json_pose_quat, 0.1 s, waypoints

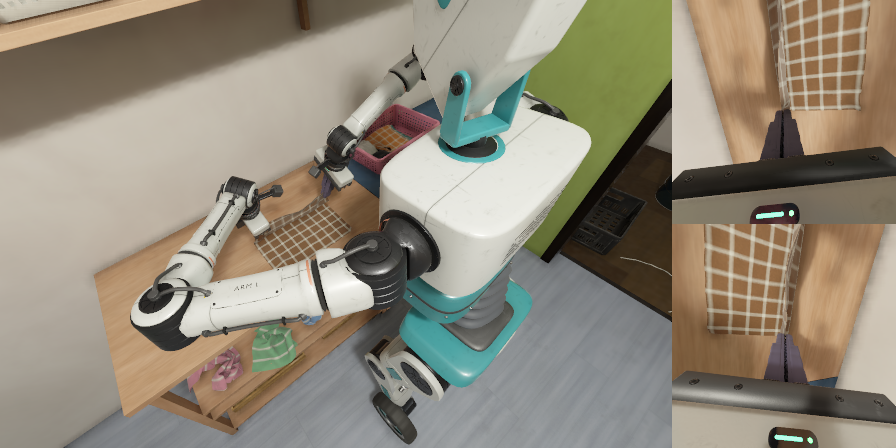R 497 8 100, 39 2 -92, 92 -8 39, 2. L 519 264 100, 39 -8 -92, -92 4 -39, 2. Base. Camera -118 419 773, 54 -38 -75, -66 -75 -9
{"right": {"position": [0.497, 0.008, 0.100], "rotation": [0.127, 0.717, 0.668, 0.153], "gripper": 0.002}, "left": {"position": [0.519, 0.264, 0.100], "rotation": [0.115, -0.673, 0.711, -0.164], "gripper": 0.002}, "base": [0.000, 0.000, 0.000]}

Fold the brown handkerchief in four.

{"right": {"position": [0.437, 0.012, 0.060], "rotation": [0.131, 0.717, 0.666, 0.159], "gripper": 0.000}, "left": {"position": [0.460, 0.268, 0.061], "rotation": [0.122, -0.672, 0.711, -0.168], "gripper": 0.000}}
